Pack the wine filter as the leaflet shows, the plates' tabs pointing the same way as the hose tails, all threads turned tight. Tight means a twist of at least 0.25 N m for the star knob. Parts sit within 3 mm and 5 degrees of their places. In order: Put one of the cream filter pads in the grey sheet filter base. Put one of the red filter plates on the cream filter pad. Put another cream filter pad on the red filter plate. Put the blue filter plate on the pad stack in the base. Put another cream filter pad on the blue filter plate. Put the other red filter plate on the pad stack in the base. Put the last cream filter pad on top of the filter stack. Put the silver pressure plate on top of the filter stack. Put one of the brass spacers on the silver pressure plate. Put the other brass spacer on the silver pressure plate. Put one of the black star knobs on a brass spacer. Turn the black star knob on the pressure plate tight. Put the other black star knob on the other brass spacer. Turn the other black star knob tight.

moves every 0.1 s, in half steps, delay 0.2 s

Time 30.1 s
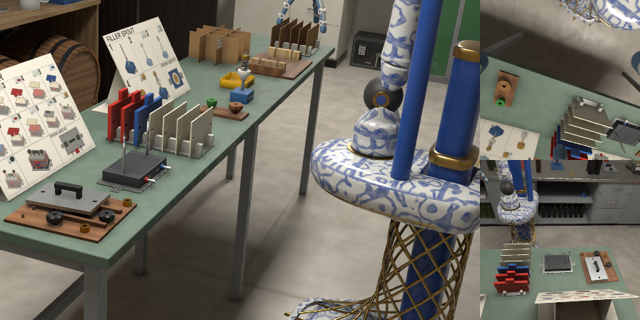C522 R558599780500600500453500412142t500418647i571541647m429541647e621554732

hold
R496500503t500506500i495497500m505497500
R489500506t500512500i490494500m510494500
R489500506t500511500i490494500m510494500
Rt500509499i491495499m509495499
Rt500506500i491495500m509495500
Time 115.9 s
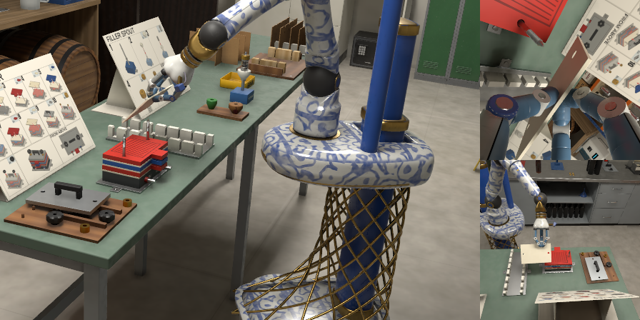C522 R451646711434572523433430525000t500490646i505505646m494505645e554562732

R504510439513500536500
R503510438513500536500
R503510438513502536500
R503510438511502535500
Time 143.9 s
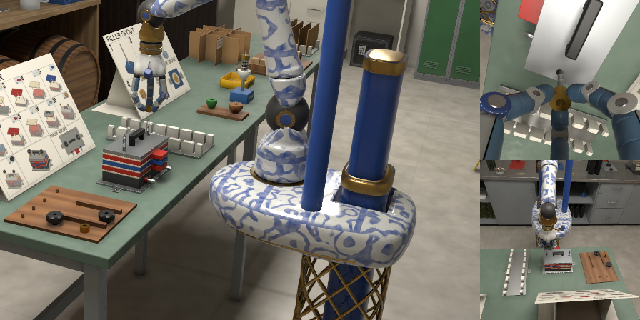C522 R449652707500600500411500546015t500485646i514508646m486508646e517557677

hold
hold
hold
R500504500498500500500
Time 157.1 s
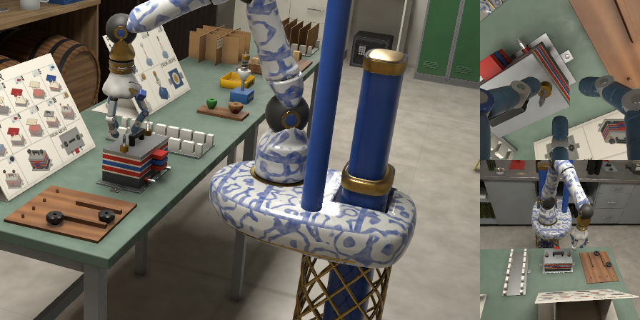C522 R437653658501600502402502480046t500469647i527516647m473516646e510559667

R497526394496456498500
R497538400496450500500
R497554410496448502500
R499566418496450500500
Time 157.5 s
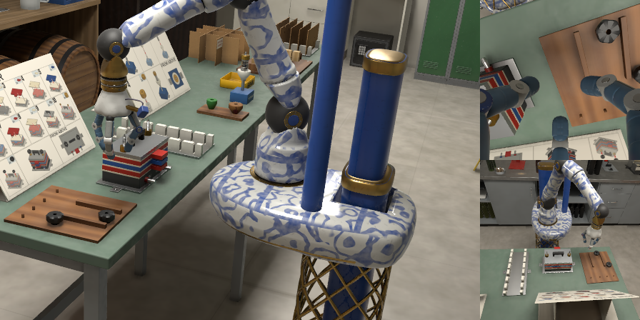C522 R436659634502600502414503449047t500468647i527516647m473516646e503563661

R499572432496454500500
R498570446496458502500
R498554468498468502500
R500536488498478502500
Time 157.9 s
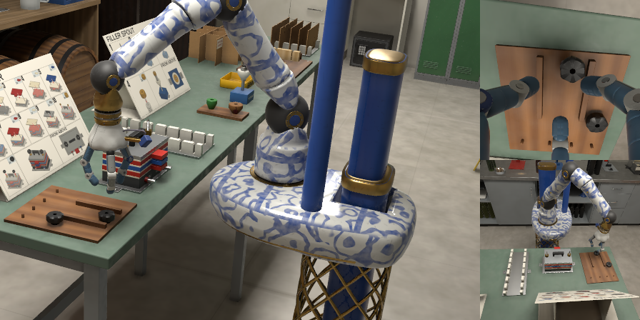C522 R436675619502600501438501422047t500468647i527516647m473516646e494569655

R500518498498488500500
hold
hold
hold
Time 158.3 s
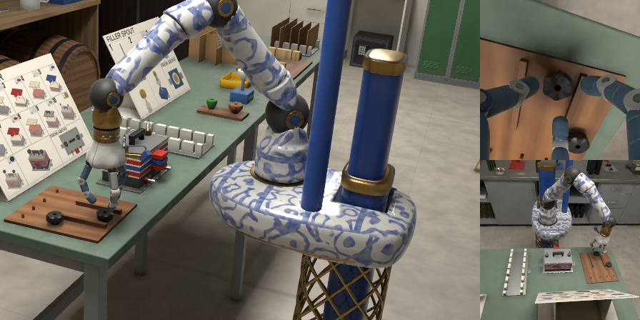C522 R436680617502600500446501416047t500468647i527516647m473516646e491572654

hold
R488500510500500502500
R476500520
R462500532
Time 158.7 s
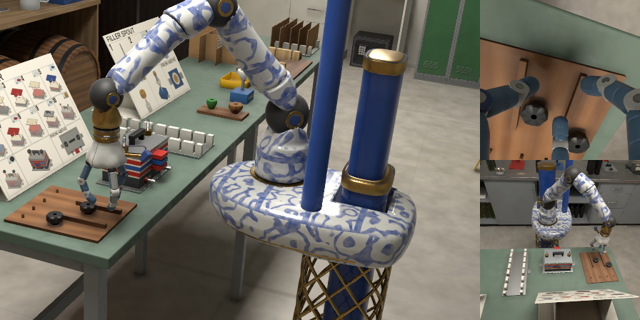C522 R435680618501600500446500416047t500468647i527516647m473516646e491572654

R454502538
R460502534500500502500
R472500524
R486500514
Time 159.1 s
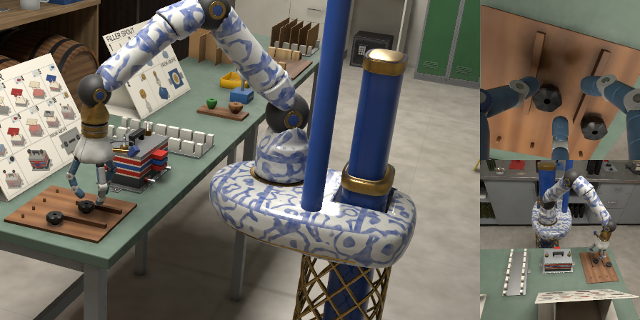C522 R426680625500600500446500416047t500468647i527516647m473516646e487574657

hold
hold
hold
R494508502
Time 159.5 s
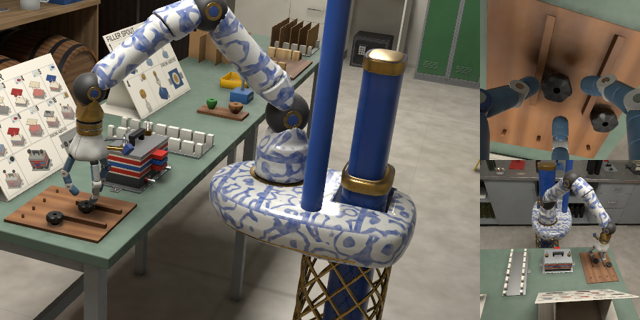C522 R424680626500600500446500416047t500468647i527516647m473516646e486575658

R490518506
R490526506
R494530506
R498528504
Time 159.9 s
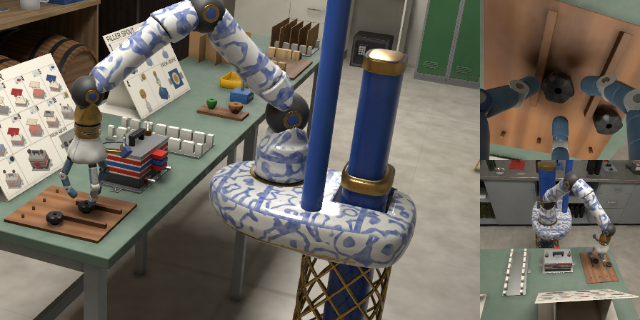C522 R422684627500600500446500416047t500468647i527516647m473516646e483577658

R500522500
R500512500
R500504500
hold
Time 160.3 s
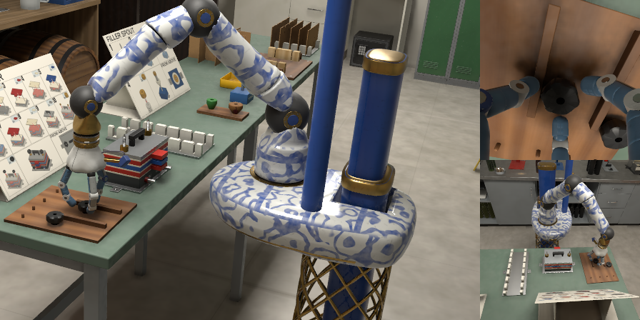C522 R422688628500600500446500416047t500468647i527516647m473516646e481579657

hold
Rt500505500i495497499m504498500
hold
Ri495497500m504498500
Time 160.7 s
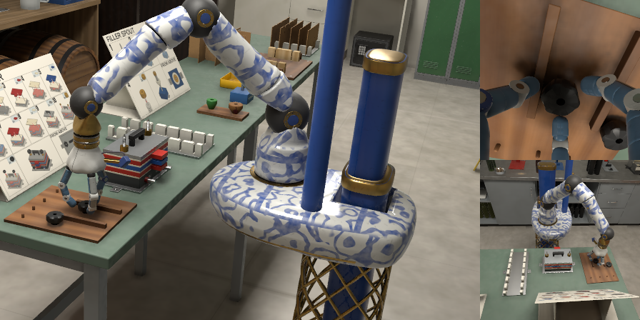C522 R422688628500600500446500416045t500469647i527515647m474516646e481579657

Rt500499500i496498500m504497500
Ri496498500
Ri495497500m504497500
Rt500504499i497498499m503499499
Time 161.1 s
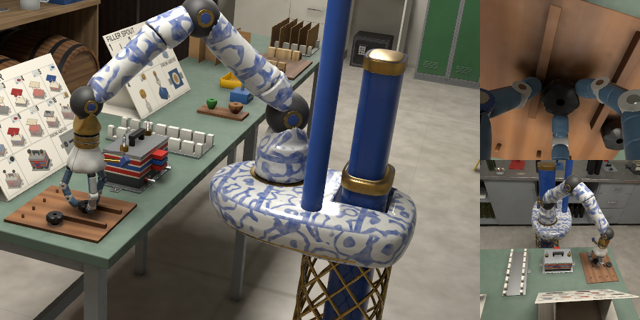C522 R422688628500600500446500416038t500470647i522512647m478513647e481579657

Rt500510497i490495495m509495496
Rt500516495i483491491m517491492
Rt500519493i479489489m521489489
Rm520489489
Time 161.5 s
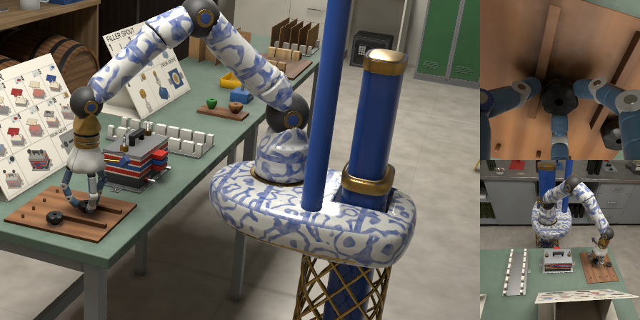C522 R422688628500600500446500416035t500470647i520511646m479512646e481579657

Ri479490489m519489490
Rt500519492m517489490
Ri478491489m517489491
hold
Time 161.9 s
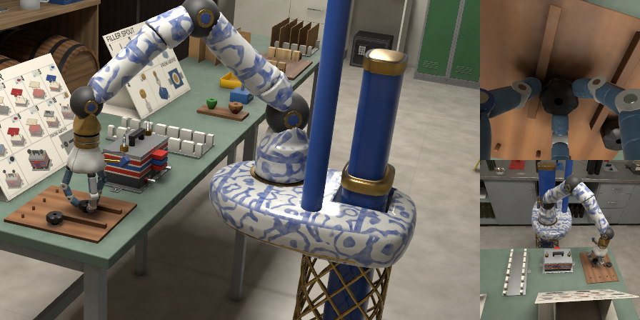C522 R422688628500600500447500415034t500470647i521510646m481511645e481579657

hold
Ri478492489
hold
hold
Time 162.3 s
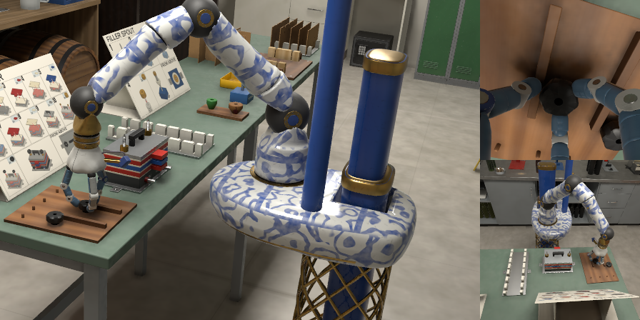C522 R422688628500600500447500415034t500470647i521510646m481511645e481579657

Rm517489491
hold
hold
hold
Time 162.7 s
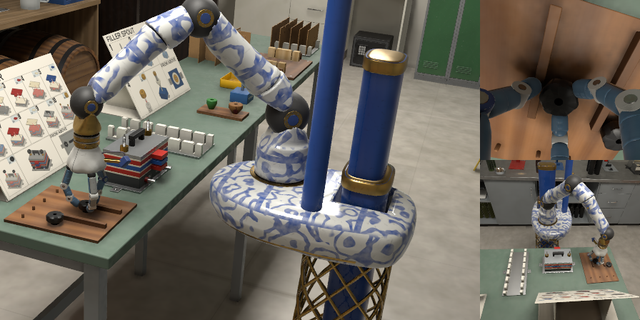C522 R422688628500600500447500415034t500471647i520510646m480511645e481579657

hold
hold
hold
hold
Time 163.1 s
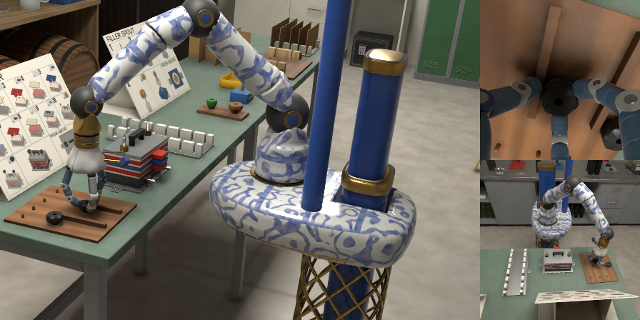C522 R422688628500600500447500415034t500471647i520510646m480511645e481579657

Rt500520492
Ri479492490
hold
hold
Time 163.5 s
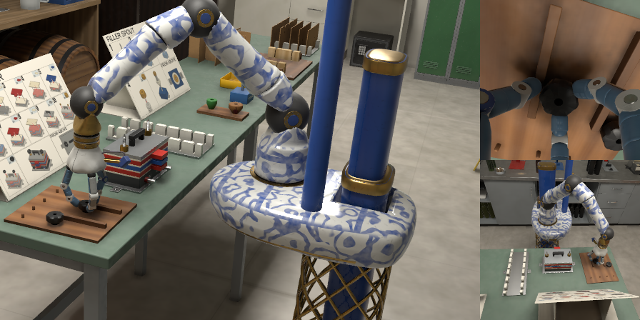C522 R422688628500600500447500415034t500471647i520510646m480511645e481579657

hold
hold
Rm517489492
hold
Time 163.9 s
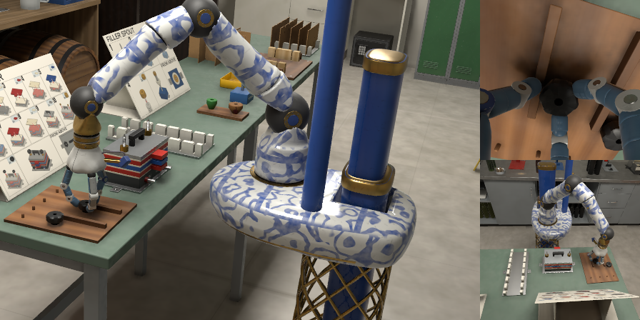C522 R422688628500600500447500415034t500471647i520510646m480511645e481579657

hold
Rm517489491
Ri480491490
hold
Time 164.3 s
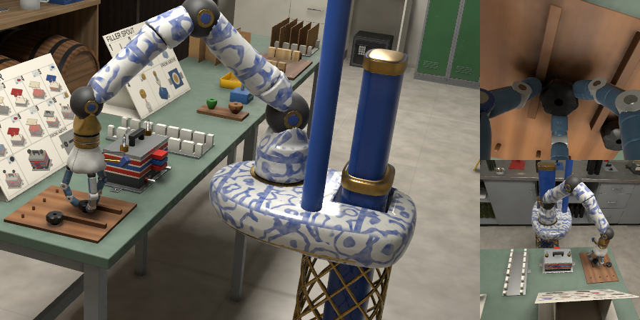C522 R422688628500600500447500415034t500471647i520511646m480511646e481579657

Rm518489491
hold
hold
hold
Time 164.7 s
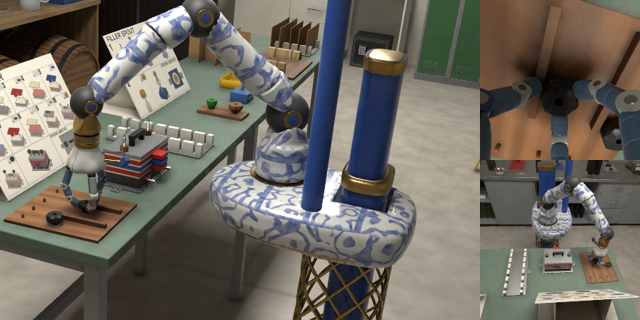C522 R422688628500600500447500415034t500471647i520511646m480511646e481579657

hold
hold
hold
hold
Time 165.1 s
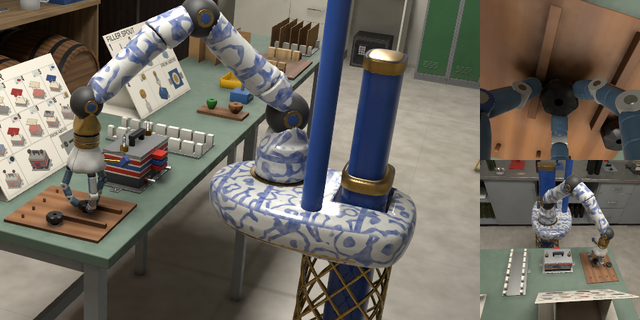C522 R422688628500600500447500415034t500471647i520511646m480511646e481579657

Rt500520491
hold
hold
R500494498
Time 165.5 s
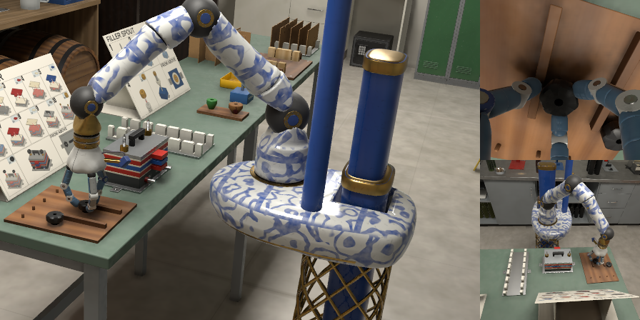C522 R422688628500600500447500415034t500471646i520511646m480511646e481579657

R500484498
R500466500t500514494i480489489m520490489
R500448502t500513496
R502434510500494500500
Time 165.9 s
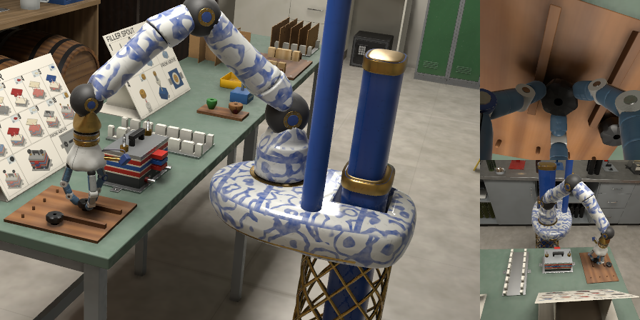C522 R422685627500600500446500416031t500476644i519511646m479510646e483577658

R508424522500478500500t500513495
R512416534500460500500t500514494
R514414542500442498500
R518420550500428498500t500508497i488494494m512494495
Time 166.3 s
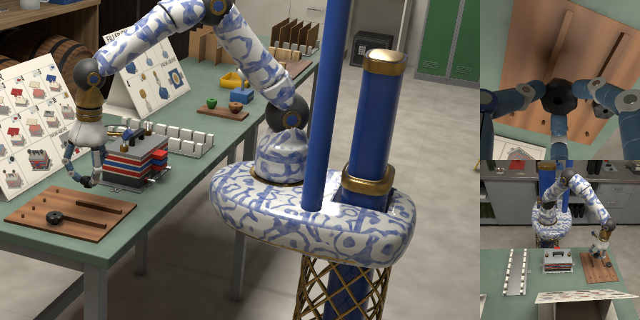C522 R423668632499600500461499408011t500483642i511505641m489506641e491570663

R520428560500420498500t500505499
R518448554502432498500t500492506i507507508m492506508
R510478528502466498500t500494506i506506507m494505507
R502496506t500498505m496504506
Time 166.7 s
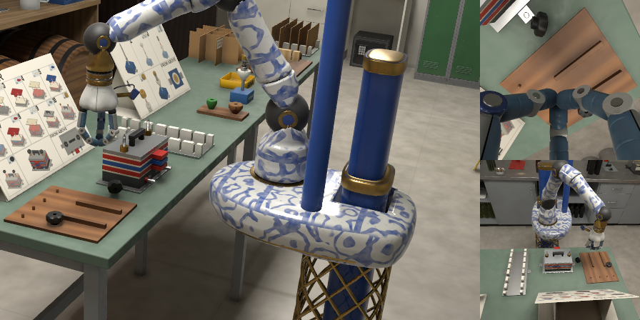C522 R428653644499600499515500401002t500488642i507502641m493502641e500564671

Rt500505501i500500502m501500502
R500500500500500500500t500507500i498499501m503498501
Rt500506500i497498501m504498500
Rt500505500i496498500m505497500
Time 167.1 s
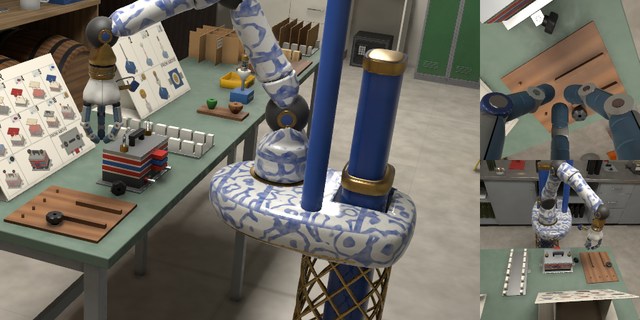C522 R428652645500600500519500402008t500488646i511506646m490506647e500564671

Rt500505500i496497500m505497500
Rt500505500i495497500m504498500
Rt500502499i497498498m504498498
R498506496t500498499i501500498m500500498
